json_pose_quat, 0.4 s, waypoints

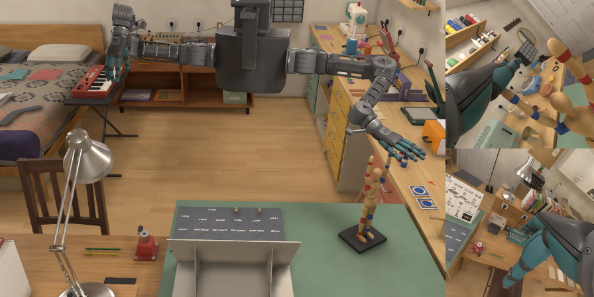R 478 -434 609, 0 0 -100, 100 0 0, 96, tips 15 -12 123, 21 106 124, 4 106 125, -13 107 122. L 519 604 363, 17 46 -87, -67 -59 -44, 29, tips 55 -104 74, 27 -143 97, 4 -153 102, -17 -145 98. Base. Camera 1866 241 1186, -84 -17 -52, -20 98 0
{"right": {"position": [0.478, -0.434, 0.609], "rotation": [0.000, -0.707, -0.707, 0.000], "gripper": 0.096, "thumb": [0.015, -0.012, 0.123], "index": [0.021, 0.106, 0.124], "middle": [0.004, 0.106, 0.125], "ring": [-0.013, 0.107, 0.122]}, "left": {"position": [0.519, 0.604, 0.363], "rotation": [0.252, -0.892, 0.375, 0.008], "gripper": 0.029, "thumb": [0.055, -0.104, 0.074], "index": [0.027, -0.143, 0.097], "middle": [0.004, -0.153, 0.102], "ring": [-0.017, -0.145, 0.098]}, "base": [0.000, 0.000, 0.000]}

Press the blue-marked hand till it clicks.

{"left": {"position": [0.531, 0.603, 0.358], "rotation": [0.240, -0.911, 0.332, -0.047], "thumb": [0.056, -0.104, 0.074], "index": [0.027, -0.144, 0.097]}}
